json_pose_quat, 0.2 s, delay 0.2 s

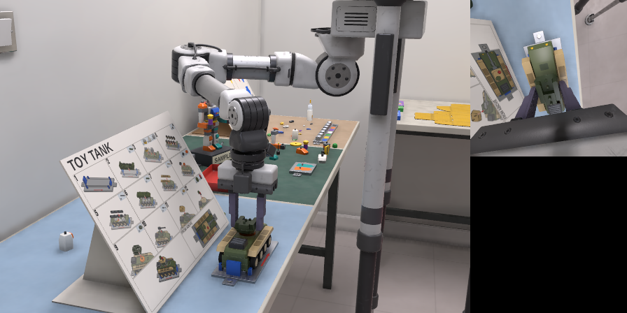R 332 402 80, 0 0 -100, -100 -3 0, 42. Base. Camera 5 1373 520, 33 -90 -28, -94 -34 1
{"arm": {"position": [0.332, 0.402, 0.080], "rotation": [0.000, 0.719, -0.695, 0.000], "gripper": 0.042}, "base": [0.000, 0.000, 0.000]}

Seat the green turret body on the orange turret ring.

{"arm": {"position": [0.332, 0.402, 0.075], "gripper": 0.033}}
